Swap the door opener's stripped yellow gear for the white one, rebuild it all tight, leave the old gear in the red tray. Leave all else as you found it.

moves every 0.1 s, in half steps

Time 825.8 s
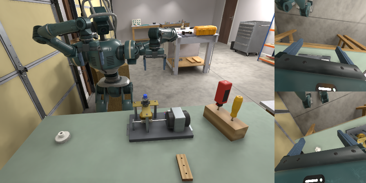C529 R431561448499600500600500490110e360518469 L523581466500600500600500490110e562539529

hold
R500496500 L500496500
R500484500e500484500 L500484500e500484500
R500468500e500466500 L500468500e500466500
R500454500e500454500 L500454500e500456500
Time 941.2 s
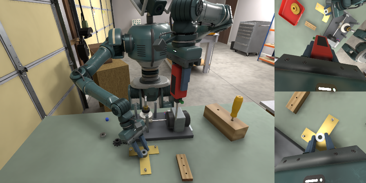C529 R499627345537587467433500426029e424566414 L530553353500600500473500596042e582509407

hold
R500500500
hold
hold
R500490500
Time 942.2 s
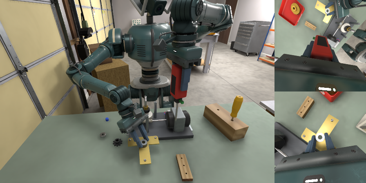C529 R499611347537587467433500426029e422560414 L530553353500600500473500596042e582509407

R503402533e477454502
R504406545e475454505
R507412557
R508420567
R509430574
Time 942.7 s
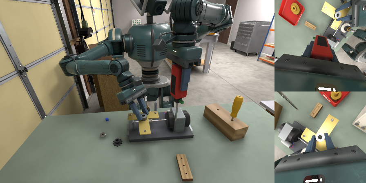C529 R501588361537587466433500426029e416550415 L530553353500600500473500596042e582509407

R510438581500502500500
R510446586
R512454591
R512470591
R510484586e490488506
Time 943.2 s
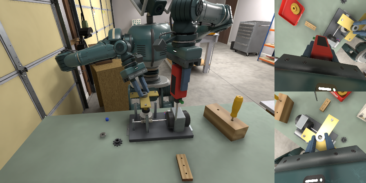C529 R503577381536587466432500427029e411544418 L530553353500600500473500596042e582509407

R508504563e495494504
R504516536
R503514515
hold
hold
hold
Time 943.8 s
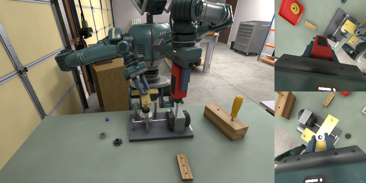C529 R504579390536587466432500427029e411544418 L530553353500600500473500596042e582509407

hold
R501504503498502499500
R501512503
R501518503
R499522502
R499534502
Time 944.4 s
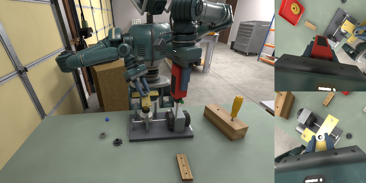C529 R504582391536587465431500427029e411547419 L530553353500600500473500596042e582509407

R500546500
R500554500
R500552500
R499544502
R500530500
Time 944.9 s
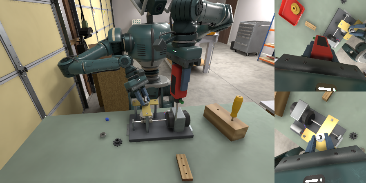C529 R504596391536587465431500427029e410554421 L530553353500600500473500596042e582509407

R500514500
hold
hold
R499504502
R500502500502500501515
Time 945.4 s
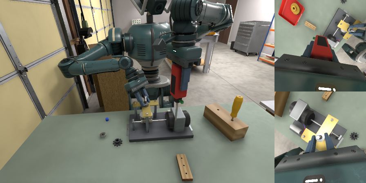C529 R504597391537586465431500427029e410554421 L530553353500600500473500596042e582509407

R500500500
hold
hold
R501496503
R499480502
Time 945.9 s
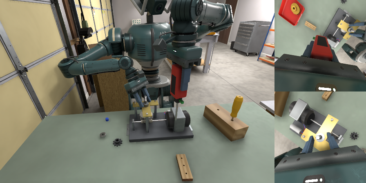C529 R504596391537586465431500428044e410554421 L530553353500600500473500596042e582509407

R499458502e500470491
R500440500
R498432499498498499536 L498498504500502500500
R494430490487492486500 L483498516500512500500
R485434481474484471500 L463502533500526500500
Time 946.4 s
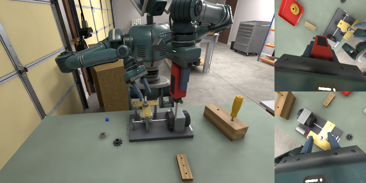C529 R504582390541584463433500426053e408547421 L530553354500600500476500597042e581509407

R477442475468480461500 L440502552500550500500
R476448472466480458500 L424504565500570500500
R477450470466480456500 L419506571500578500500
R478452468469478455500 L424506569500574500500
R476456468475482460500 L440504557500556500500
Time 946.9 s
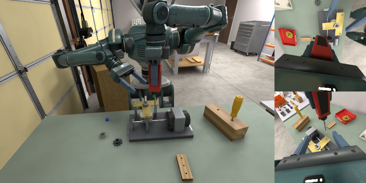C529 R499569383571554455446500416080e392548443 L513555368500600500528500596042e576509407

R479462471482488470500 L458502539502534501500
R487476482489494483500 L479500519502514501500
hold
L500498500500500500500
hold
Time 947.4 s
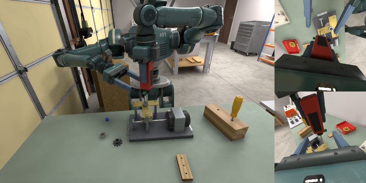C529 R495563378583534455453500412080e390548448 L505555375500600500548500588042e573509407

hold
R515510497
R530522493e512510472
R541528490e520514461
R541526485e524516458
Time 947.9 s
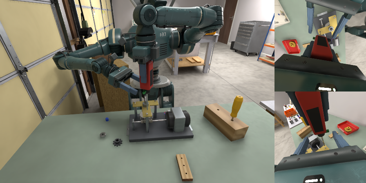C529 R502567377583534456453500412080e393550443 L505555375500600500548500588042e573509407

R537520485
R531514487
R521508498
R512502511
R507498517
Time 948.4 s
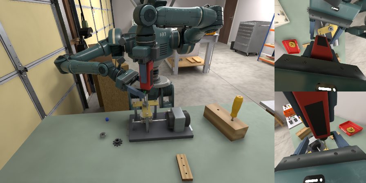C529 R508570376583534455453500412081e397554437 L505555375500600501548500588042e573509407

R505498516
R493496510
R475492501
R462486501
R455484504
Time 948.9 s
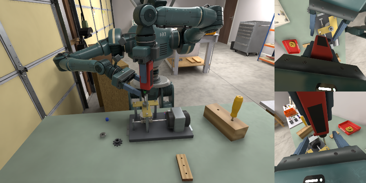C529 R503568377583534455453500412080e394552441 L505555375500600500548500588042e573509407

R459486506
R469490504
R483494503
hold
hold
hold
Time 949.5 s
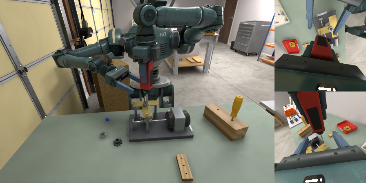C529 R497566378583534456453500412080e391549447 L505555375500600500548500588042e573509407

L500508500
L498520499
L499528497
L499528497
L500516500
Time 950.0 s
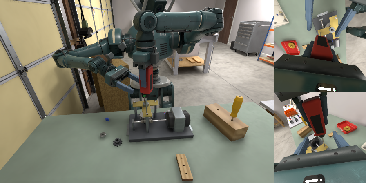C529 R497566378583534455453500412080e391549447 L505560375499600500548500588042e574511406

hold
hold
hold
hold
hold
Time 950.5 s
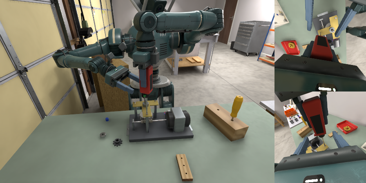C529 R497566378583534455453500412080e391549447 L505560375499600500548501588042e574511406

R477502493 L503512499
R451502486 L503514499
R421504478 L501514498
R409504476
R419502479
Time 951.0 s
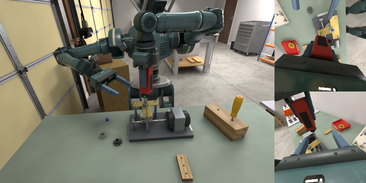C529 R480566374583534455452500412080e388547455 L505560375499600500548501588042e574512406

R443502484
R473500491 L503514499
hold
R498500499
L501514498
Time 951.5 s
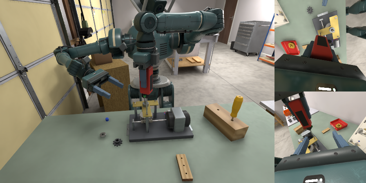C529 R475566373583534455453500412080e387546459 L505560375499600500548501588042e574512406

hold
hold
L501514498
hold
hold
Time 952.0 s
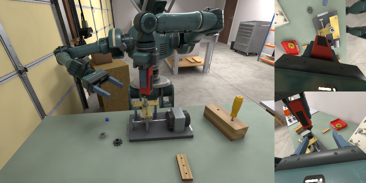C529 R475566373583534455453500412080e387546459 L505561375499600500548501588042e574512406

L503514499
hold
hold
L501514498
hold
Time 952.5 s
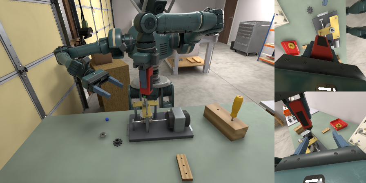C529 R475566373583534455453500412080e387546459 L505561375499600500548501588042e574512406

hold
hold
hold
hold
hold
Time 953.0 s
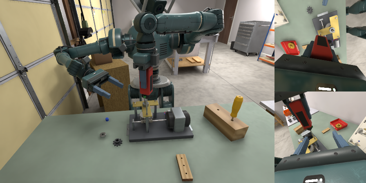C529 R475566373583534455453500412080e387546459 L505561375499600500548501588042e574512406

hold
hold
hold
hold
hold
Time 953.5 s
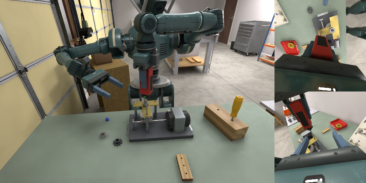C529 R475566373583534455453500412080e387546459 L505561375499600500547501588042e574512406

hold
R500502496
hold
hold
hold
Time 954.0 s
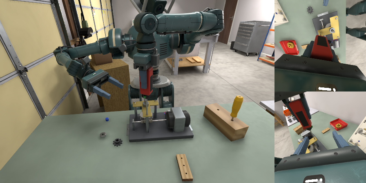C529 R475567372583534455453500412080e387546459 L505561375499600501546500589042e574512406

hold
L502494501
L501478503
L493466514
L483456534
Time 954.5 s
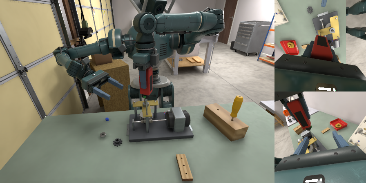C529 R475567371583534456453500412080e387547459 L505561375500600499546501589042e574512406

L467454564
L453452593
R500502504 L453492588e474480511
L455508574
L465506559
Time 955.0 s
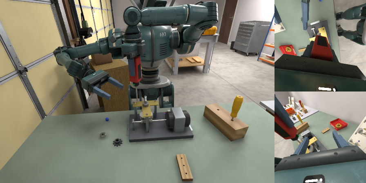C529 R475567372583534456453500412080e387546459 L494556395500600500548500588042e568506409

L477500545
L490500524
hold
hold
hold
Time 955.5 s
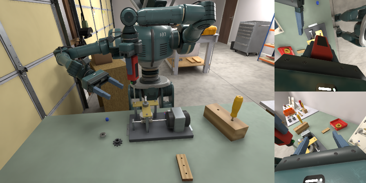C529 R475567372583534456453500412080e387547458 L492556399500600500548500588042e566505410

hold
L498506499
L496516498
L498524499
L499524502
L500516500
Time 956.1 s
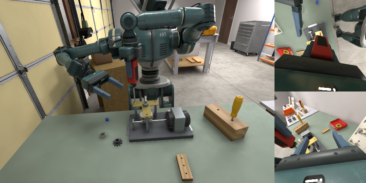C529 R475567372583534455453500412080e387546459 L491560399500600501548500588042e566507409

hold
hold
hold
hold
hold
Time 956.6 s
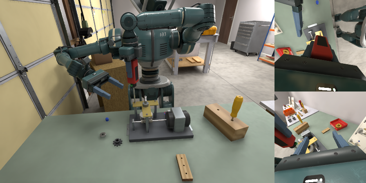C529 R475567372583534455453500412080e387547459 L491560399500600501548499588042e566507409

L498514499
hold
hold
L499514497
hold
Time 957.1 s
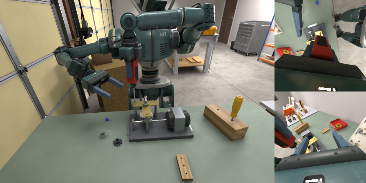C529 R475567372583534455453500412080e387547459 L491560400500600500548500588042e566507409

L499514497
hold
hold
L499514497
hold
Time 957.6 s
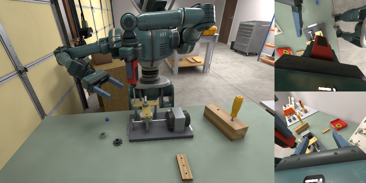C529 R475567372583534455453500412080e387547459 L491560399500600501548500588042e566507409

L498514499
hold
L499514497
L499514497
hold
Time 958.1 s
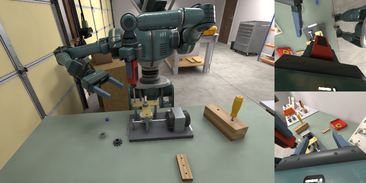C529 R475567372583534455453500412080e387547459 L491561399500600500548500588042e566507409

L499514497
hold
hold
hold
hold
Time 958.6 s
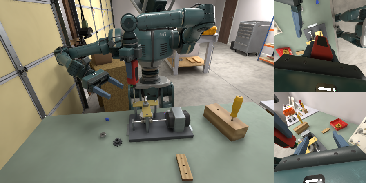C529 R475567372583534455453500412080e387547459 L491561399500600501548500588042e566507409

hold
hold
hold
hold
hold
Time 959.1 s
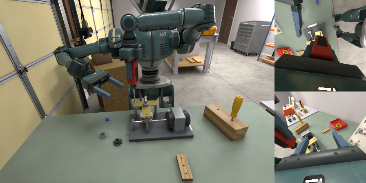C529 R475567372583534455453500412080e387547459 L491561399500600501547499588042e566507409

hold
hold
hold
hold
hold
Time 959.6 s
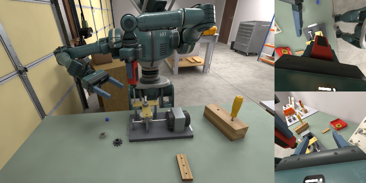C529 R475567372583534455453500412080e387547459 L491561399500600501546499589042e566507409

L498494499
L503478499
L513466500
L533456501
L564454502
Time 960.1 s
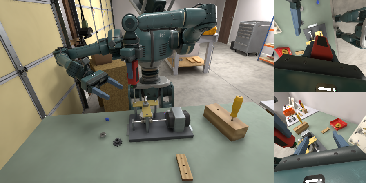C529 R474567372583534456453500412080e387547459 L493561399498600501546500589041e570507408

L593454503
L592494504
L581506499e581500508
L563506501e563500510
L546502503
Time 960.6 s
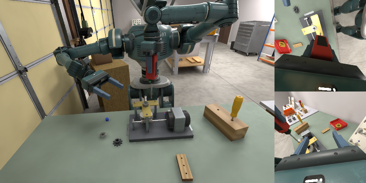C529 R475567372583534456453500412080e387547458 L514556400500600500548500588042e589505410

L523500503
hold
hold
hold
hold
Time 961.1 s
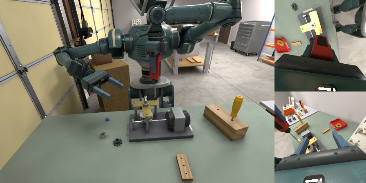C529 R475567372583534455453500412080e387547459 L517556400500600500548500588042e592505411

L504506500
L506514501
L504522500
L502524501
L500516500
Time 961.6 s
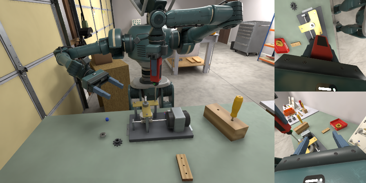C529 R475567372583534455453500412080e387547459 L518560400499600500548500588042e593507410

hold
hold
hold
hold
hold
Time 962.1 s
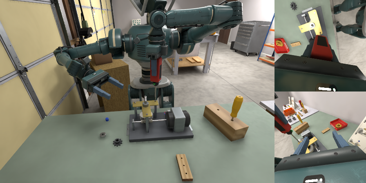C529 R475567372583534455453500412080e387547459 L518560400499600500548500588042e593507410

L500514500
hold
hold
hold
hold
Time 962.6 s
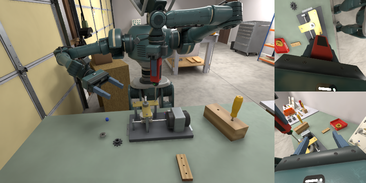C529 R475567372583534455453500412080e387547459 L518560400500600500548500588042e593507410

hold
L501512498
hold
L503514499
hold
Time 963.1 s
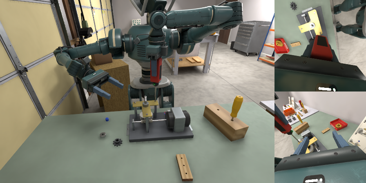C529 R475567372583534455453500412080e387547459 L518560400499600500548501588042e593507410

hold
hold
hold
L500514500
hold
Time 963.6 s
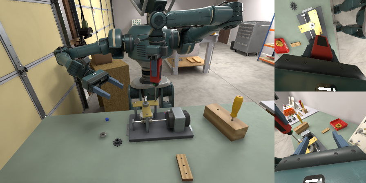C529 R475567372583534455453500412080e387547459 L518561400499600500548501588042e593507410

hold
hold
hold
hold
hold
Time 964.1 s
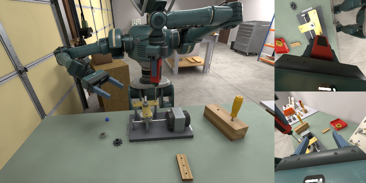C529 R475567372583534455453500412080e387547459 L518561400499600500548501588042e593507410

hold
hold
hold
hold
hold
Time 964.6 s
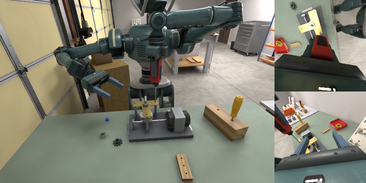C529 R475567372583534455453500412080e387547459 L518561400499600500548501588042e593507410

hold
hold
hold
hold
hold
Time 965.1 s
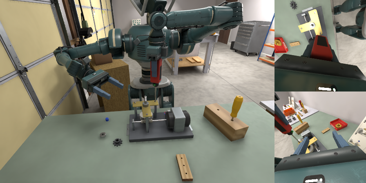C529 R475567372583534455453500412080e387547458 L518561400499600500546500589042e593507410

L502492501
L499474497
L494462486
L485452468
L472448441
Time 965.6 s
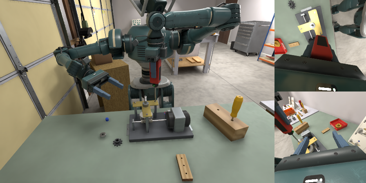C529 R475567372583534455453500412080e387547459 L517561397503600506546493588042e590508409

R503498504 L459446414
R520496508 L451448394
R545496514 L460492416
R571490519e507498470 L470504435
R587484524e515498454 L480502456
